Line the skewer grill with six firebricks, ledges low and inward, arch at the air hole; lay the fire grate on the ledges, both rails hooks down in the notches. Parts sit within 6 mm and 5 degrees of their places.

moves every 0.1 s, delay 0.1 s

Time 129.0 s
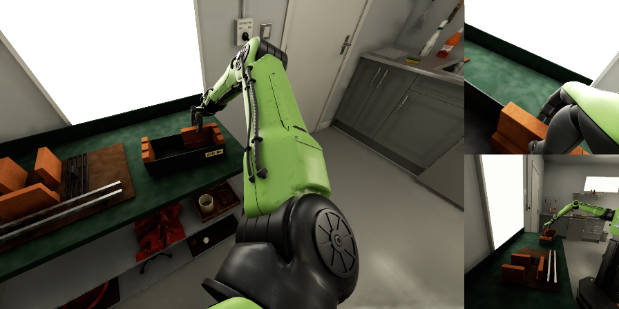C544 R459624419479597494452495588033t516523624i521572626m504570626r487569622e514535353 E440545

hold
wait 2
R500499500
R500494500e500494500
R500485500e500486500
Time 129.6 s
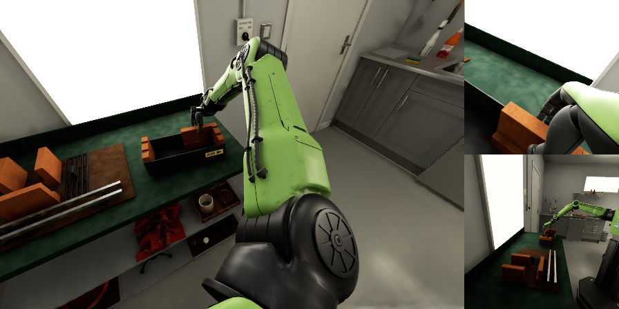C544 R459624419479597494452495588039t516520624i521574626m504573625r487574622e514535353 E440545

R500477499e501480500
R500473499e502477500
R500474499e502477500
R500476499e501478500
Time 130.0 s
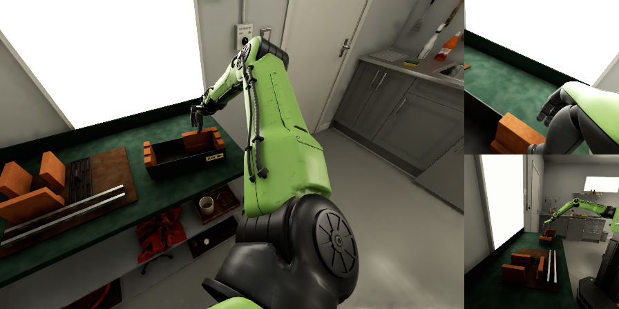C544 R458623419478597494452495587039t516520624i521574626m504573625r487574622e515535353 E440545

R500482499e499479500
R501490499e498486500
hold
hold
